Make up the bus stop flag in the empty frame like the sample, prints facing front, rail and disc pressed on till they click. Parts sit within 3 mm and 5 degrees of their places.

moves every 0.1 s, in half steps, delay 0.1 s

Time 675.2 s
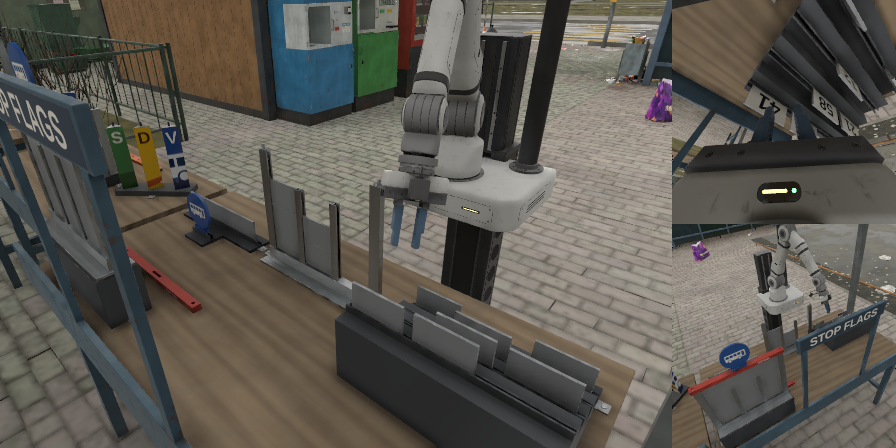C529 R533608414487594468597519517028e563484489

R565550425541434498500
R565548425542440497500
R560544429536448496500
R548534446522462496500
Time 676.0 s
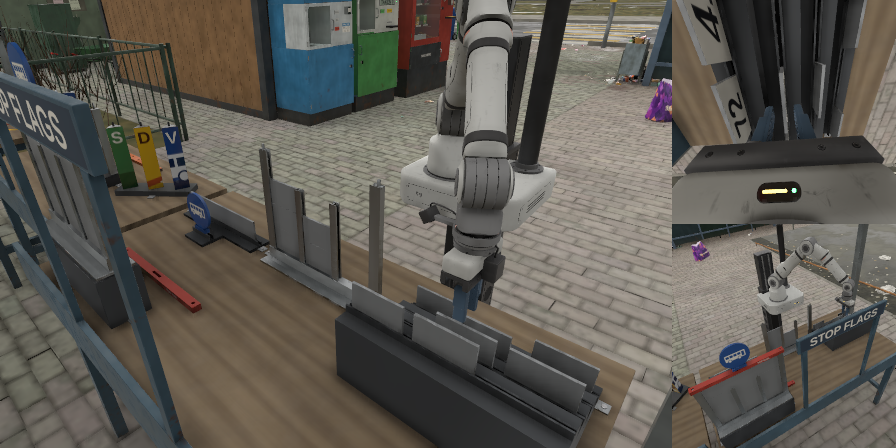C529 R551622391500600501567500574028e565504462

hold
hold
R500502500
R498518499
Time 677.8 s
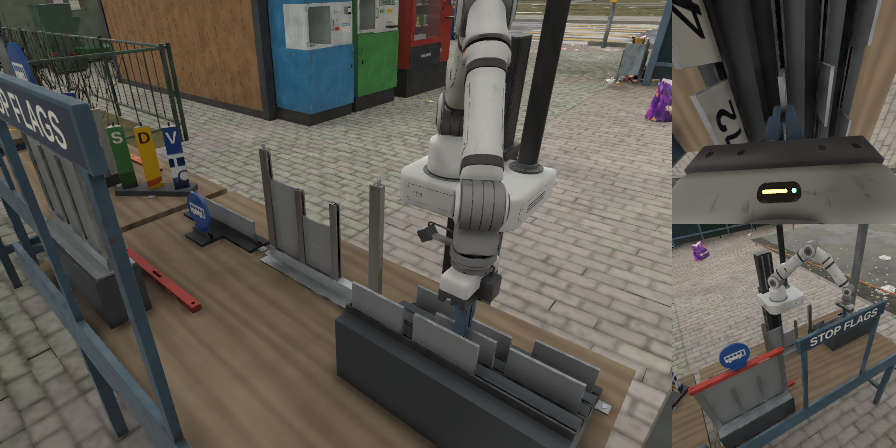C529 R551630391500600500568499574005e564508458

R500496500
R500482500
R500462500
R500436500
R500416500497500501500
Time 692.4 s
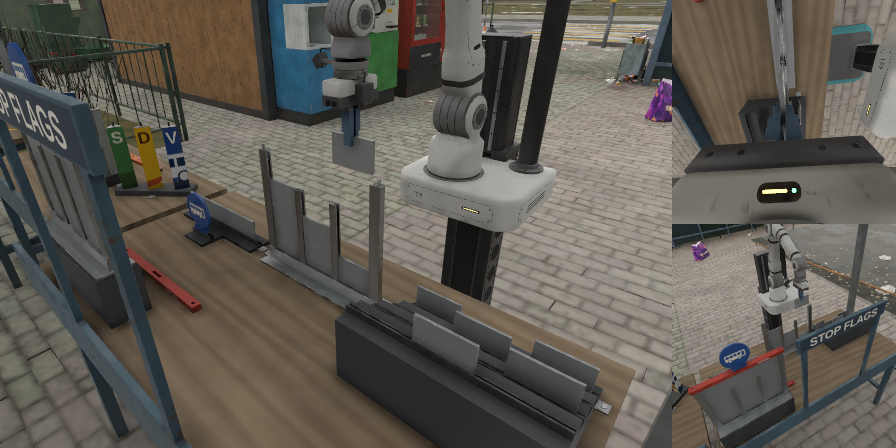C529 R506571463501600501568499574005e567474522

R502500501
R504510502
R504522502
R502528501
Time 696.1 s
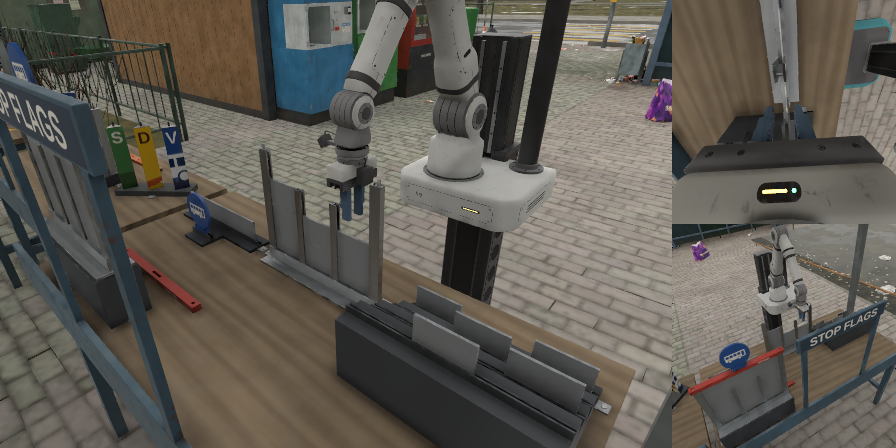C529 R507606463500600500568500574028e553479508

R502396492483500516500
R504402488478500522500
R506404483474500525500
R513408473473500522500
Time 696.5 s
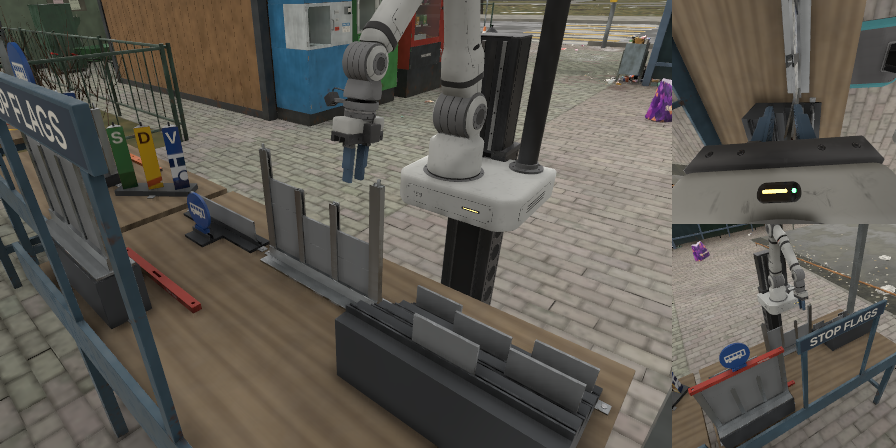C529 R507587461487598487567518572028e566475520

R528408463473500518500
R548428446478498509500
R564466431485498499500
R570510423492498494500
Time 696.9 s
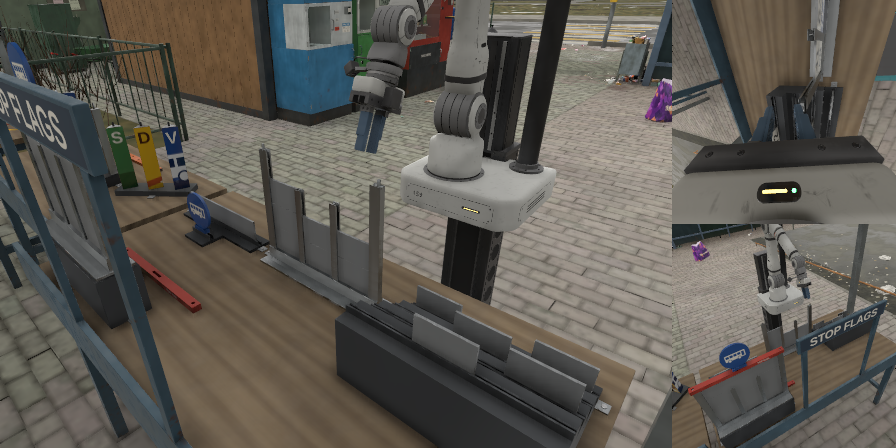C529 R517571450478593470563537568028e579473534

R570542423493498492500
R569562430494498490500
R564574436496498491500
R559580440495496493500
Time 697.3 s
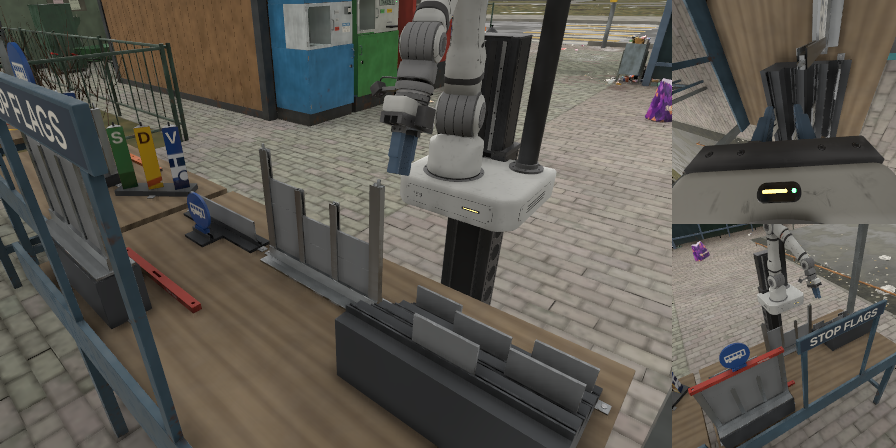C529 R531582435483592466565537567028e574473524

R557586444496496494500
R556586446499498493500
R556588446503498490500
R556588447510498489500
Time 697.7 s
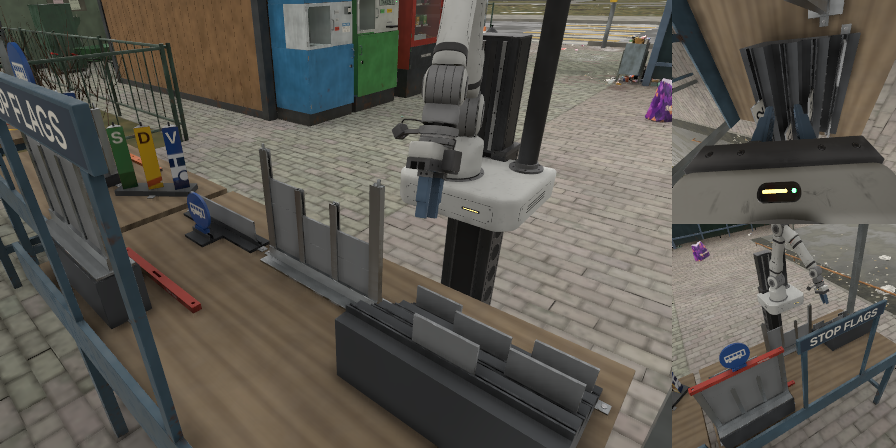C529 R542599423488593465565534568028e570477506

R555588454521498488500
R554588455529500488500
R553586457533500488500
R553582457532500489500
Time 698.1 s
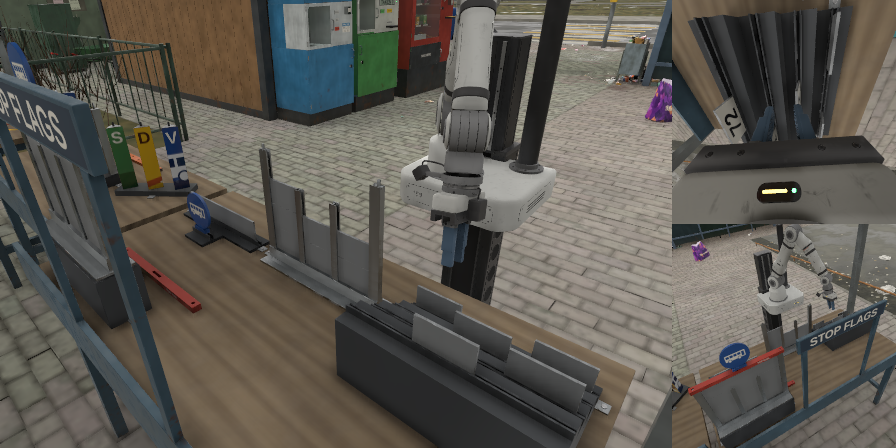C529 R554617414496599484567515573028e568487482

R553580457529500492500
R546570463521500495500
R535552471513498497500
R521530481
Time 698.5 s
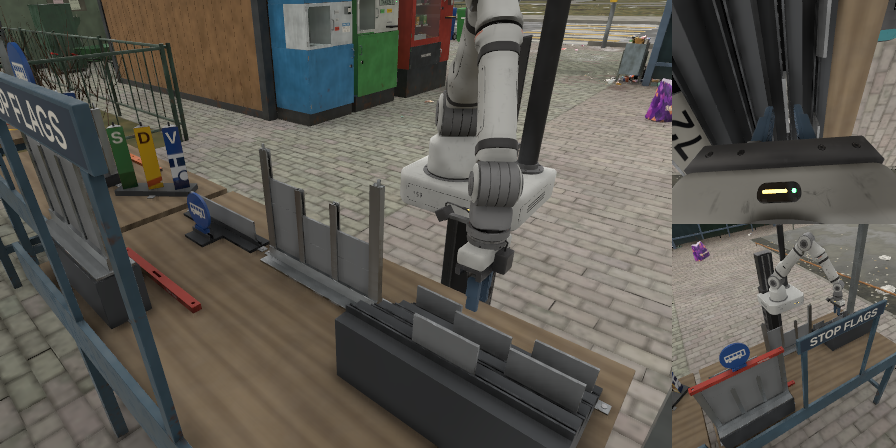C529 R562631407500600499567501574028e570498467

R508512493
hold
hold
hold
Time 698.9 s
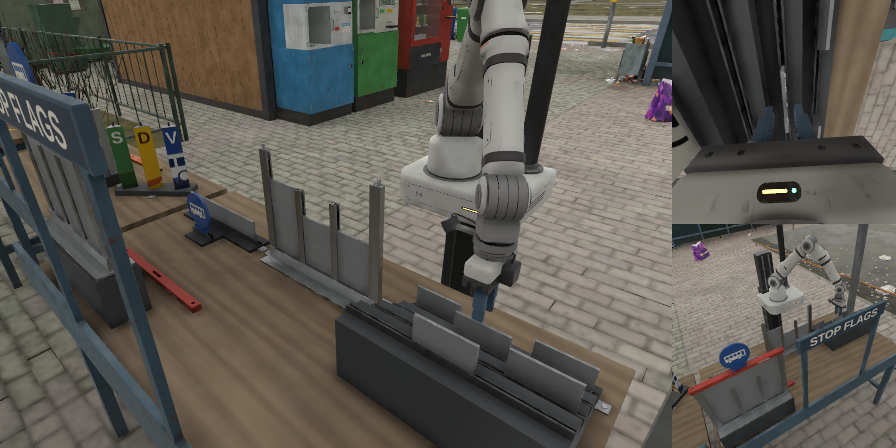C529 R564633405500600500567500574028e571502463

hold
R500512500500502500500
R501526503
R501538503
R501540503
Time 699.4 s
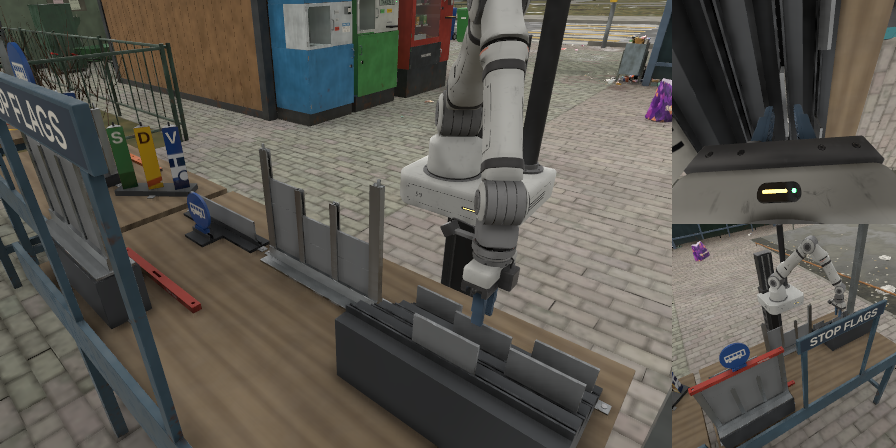C529 R564638405500600500568500574028e571504461

R500536500
R500526500
R500512500
hold
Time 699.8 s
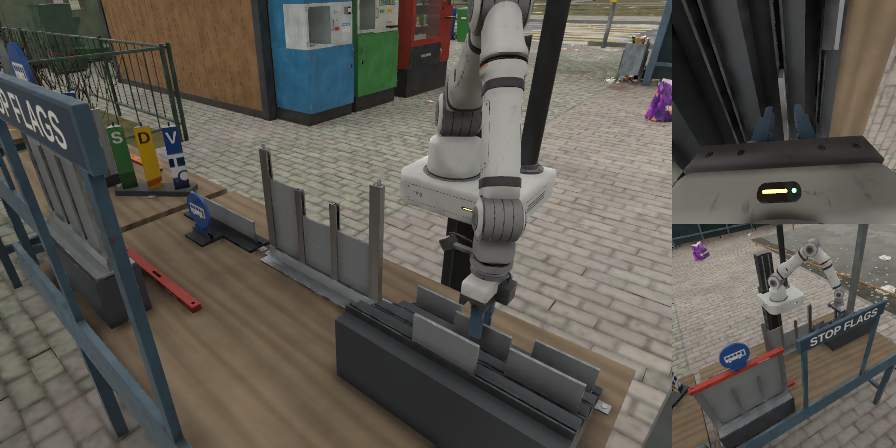C529 R564644405500600500568500574028e570507458

R500500500
R500500500500500500472
hold
hold
hold
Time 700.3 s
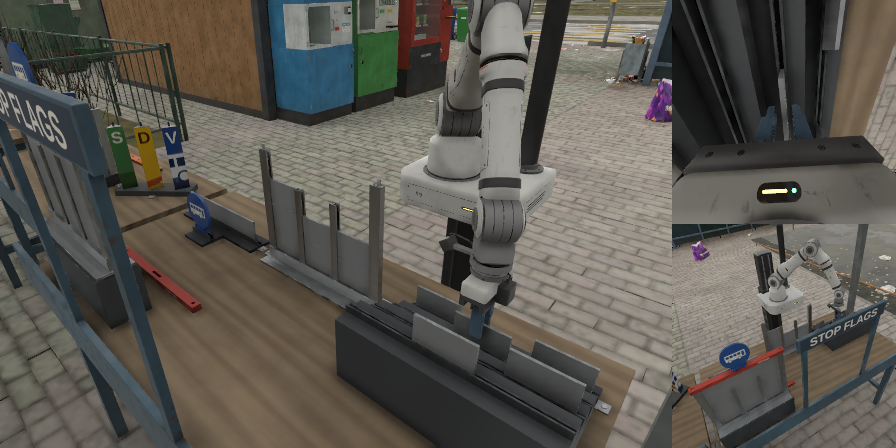C529 R564644405500600500568500574017e570508458

hold
hold
R500490500
R500474500
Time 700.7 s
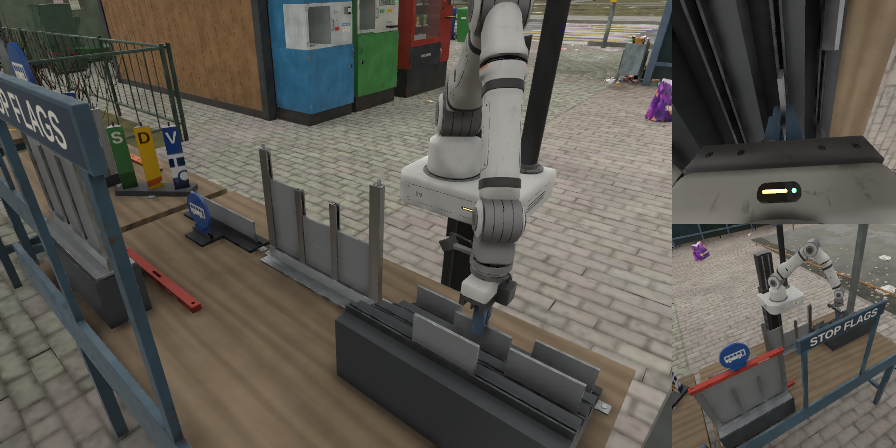C529 R564644406500600500568500574005e570508458

R500450500
R499426502
R498408504496500500500
R493396505488500501500
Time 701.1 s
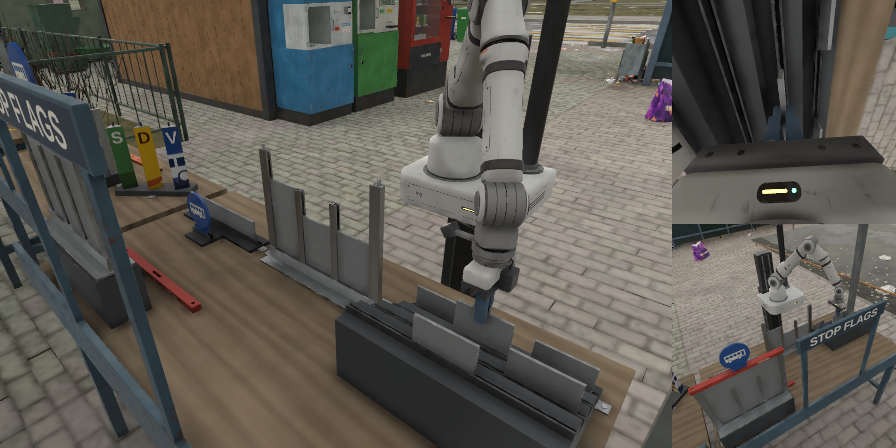C529 R564632406500600500568500574005e571499466

R489396508479500503500
R485402508471500504500
R482412509466500505500
R479420512465500507500
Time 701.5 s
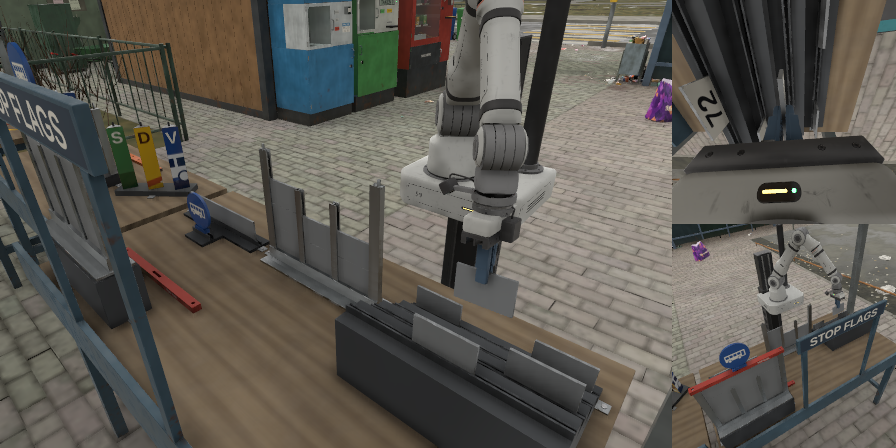C529 R561611407498598483567514572005e572485485

R473420518467502508500
R467416526474502507500
R460414536485500508500
R452416545495500506500
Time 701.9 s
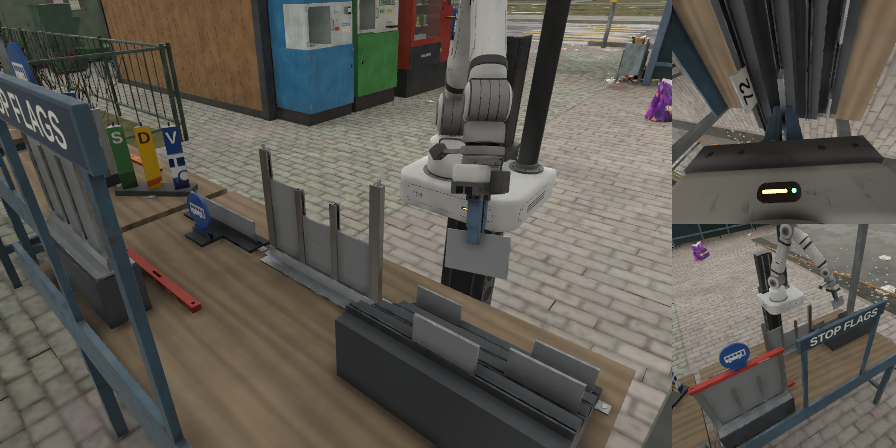C529 R557596410493593463567531567005e573479500

R445422551502502505500
R440428557504502506500
R438432561505502507500
R435438566505502507500
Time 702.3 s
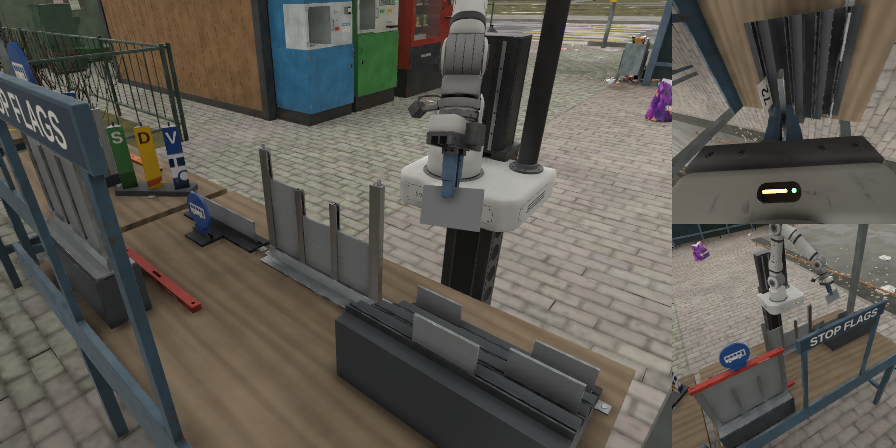C529 R546579420489592462566535566005e574474518

R433442567506502510500
R430446568506502510500
R429446570510502507500
R428448571513502505500
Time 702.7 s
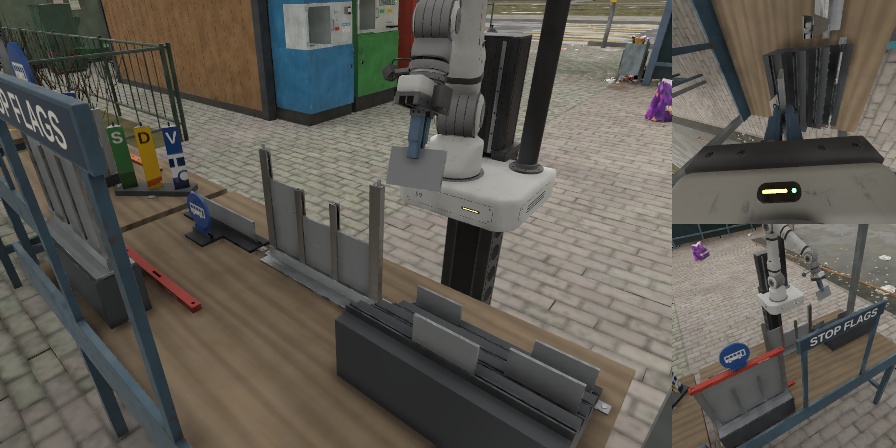C529 R532567434484592465564537567005e578473531

R432452569518502500500
R439458568526502493500
R442474567531502487500
R442494567534500481500
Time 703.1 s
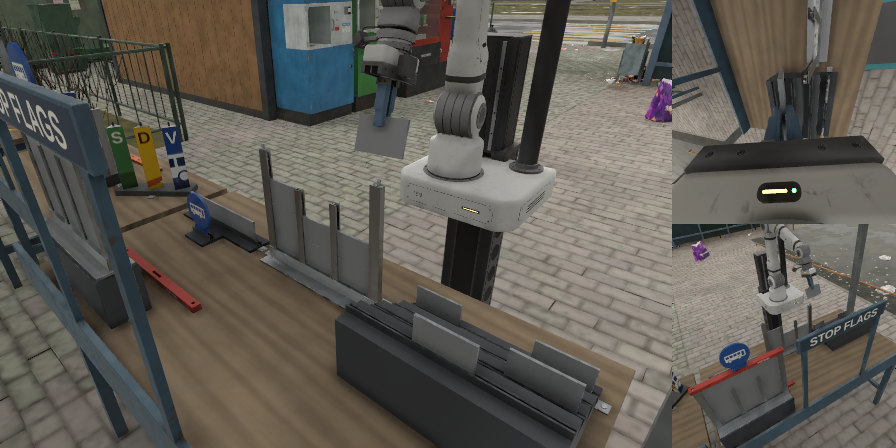C529 R518557449484596477565528570005e580473535

R448526559530500480500
R461562546525500481500
R476578530518500487500
R488566514
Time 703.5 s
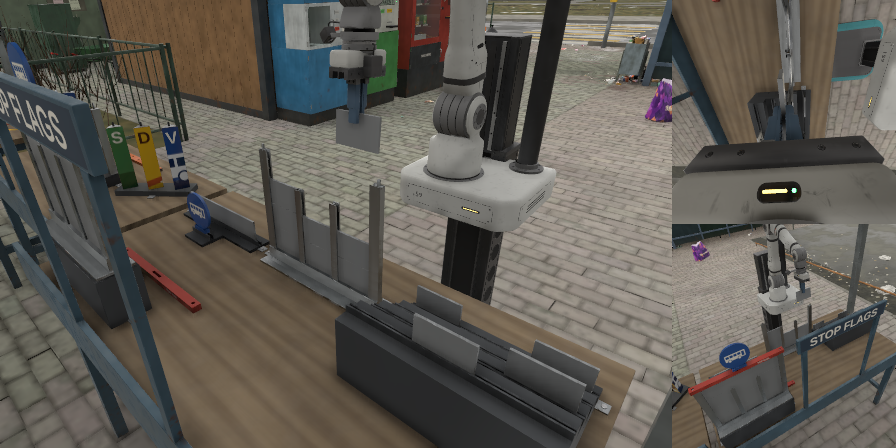C529 R508563462499600498568502574005e570474524

R496540504504500497500
R500516500
hold
hold
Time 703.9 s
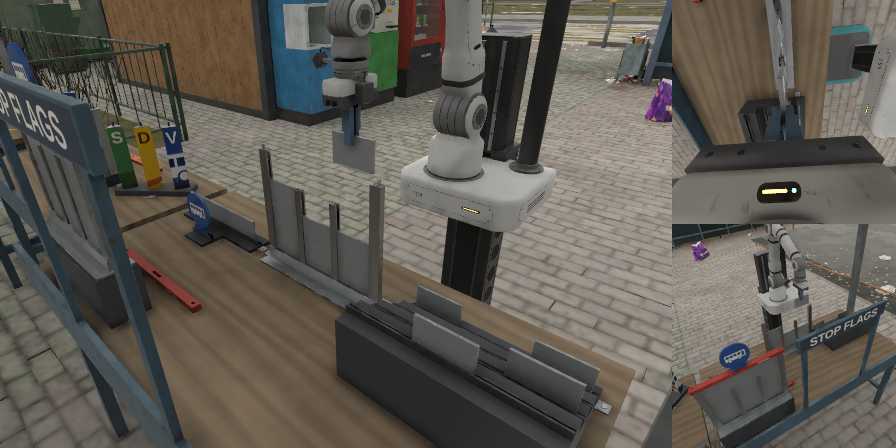C529 R507571463501600501568498574005e567474522

hold
R502512501
R502524501499500502500
R500530500
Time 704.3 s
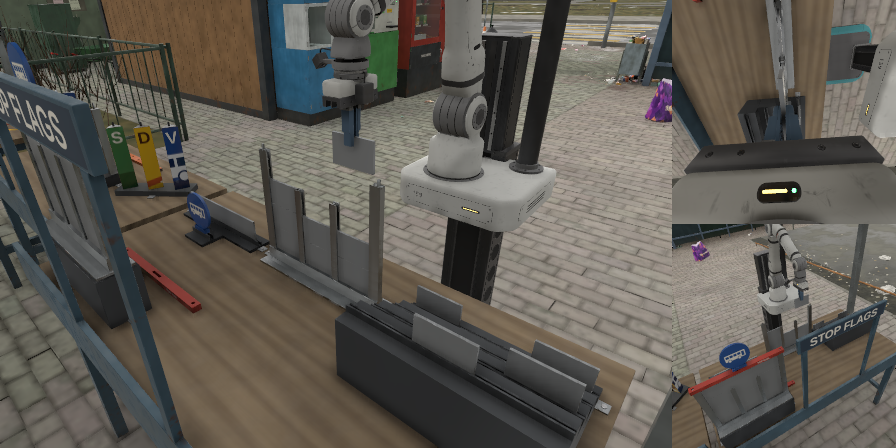C529 R507572463501600501568498574005e567474522

R500530500
R500546500
R500566500
R498582499
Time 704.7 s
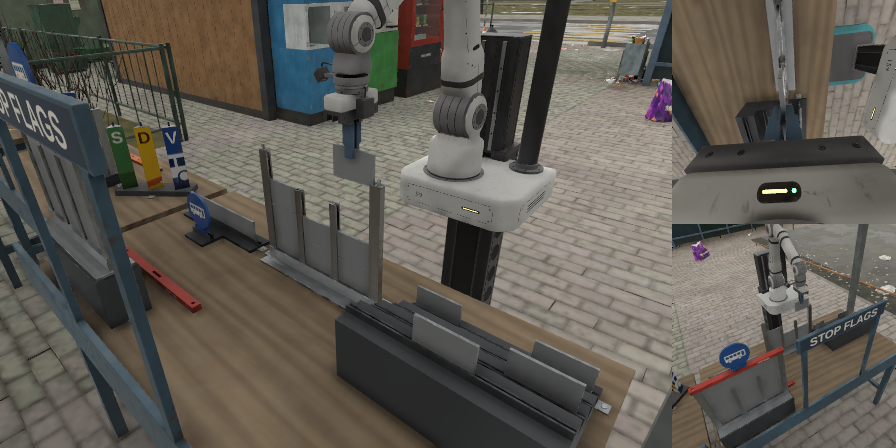C529 R507581463500600501568499574005e563475518

R498588499
R500588500
R500582500
R499574502
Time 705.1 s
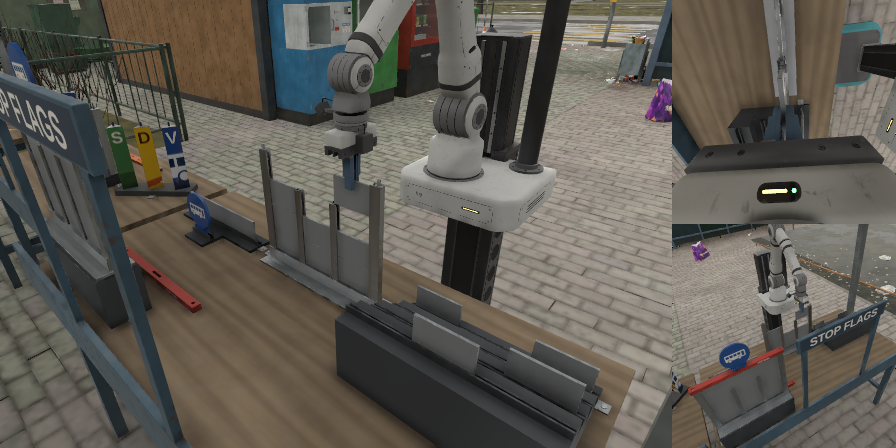C529 R507597463501600501568499574005e557477512

R499564502
R499546502
R500528500
hold
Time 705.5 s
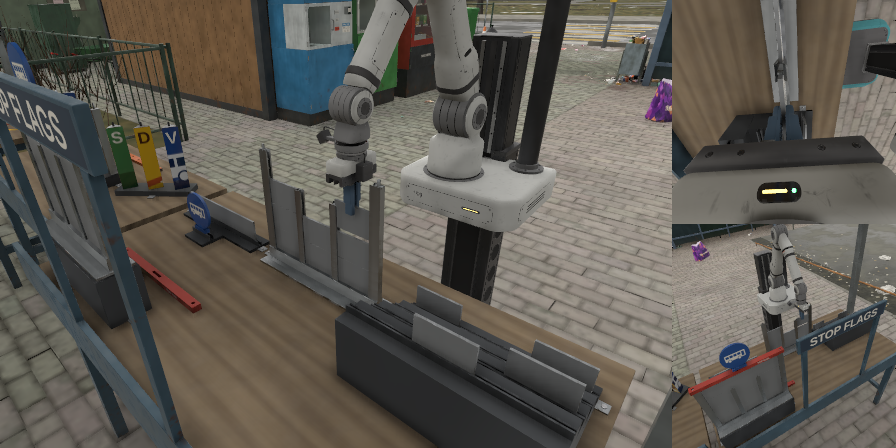C529 R507611463501600500568499574005e550481505

R500502500
hold
hold
R499500502500500500523
hold
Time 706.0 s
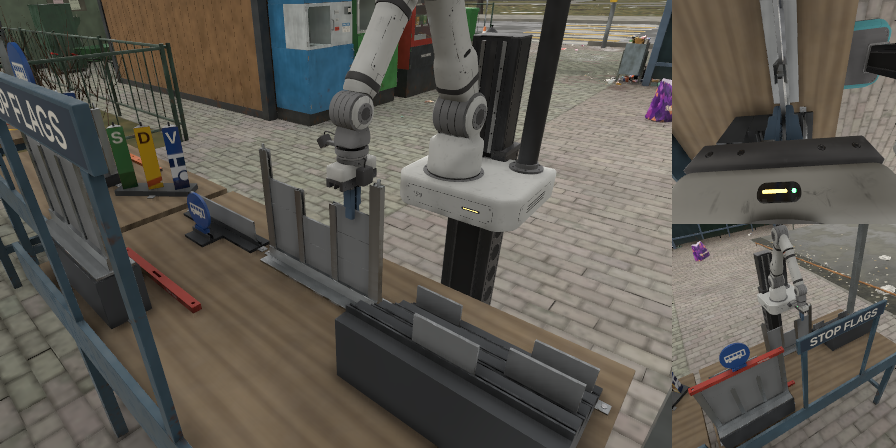C529 R507612463501600501568499574005e550482505

hold
hold
hold
hold
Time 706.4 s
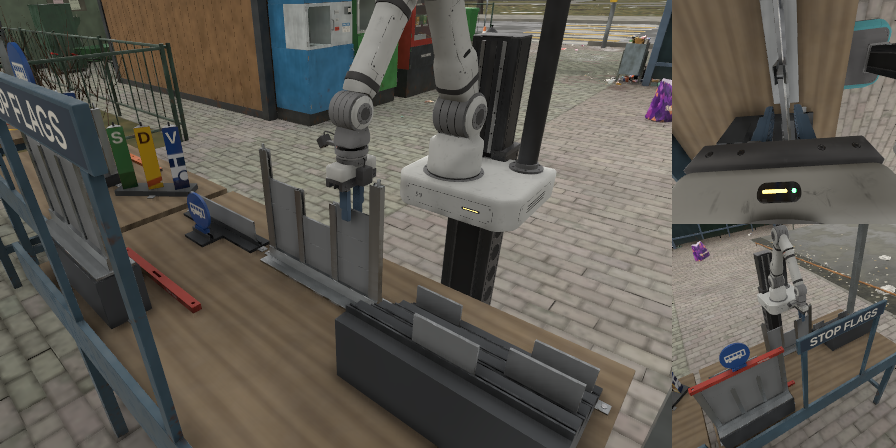C529 R507612463501600501568499574028e549482505

R500488500
R500468500
R501440498
R504414497496500503500
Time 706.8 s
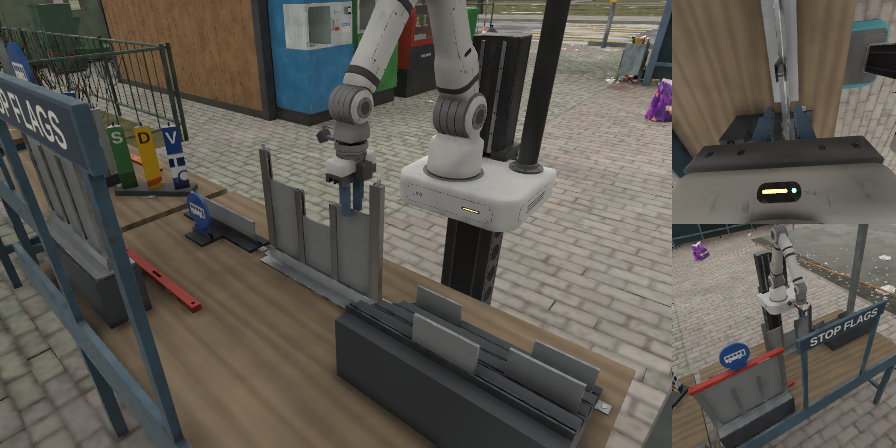C529 R507606463501600501568499574028e553480508

R508400493491500509500
R512396486482500518500
R520404479476500521500
R528414471473500522500
